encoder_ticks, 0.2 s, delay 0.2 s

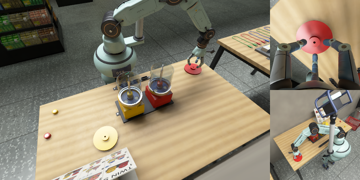R joints -67 56 79 -10 43 134, 212 553 58, 1 0 -100, 49 -87 1, 53, tips 0 -34 147, 30 17 146, -30 17 147. Torso joints 291. Base. Camera 793 -185 718, -61 24 -76, 39 92 -3
1288,2685,2949,1934,2532,3577,53,0,-34,147,30,17,146,-30,17,147,291,0,0,2048

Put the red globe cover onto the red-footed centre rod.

1290,2723,2934,1930,2509,3577,53,0,-35,147,30,17,147,-30,17,147,291,0,0,2048
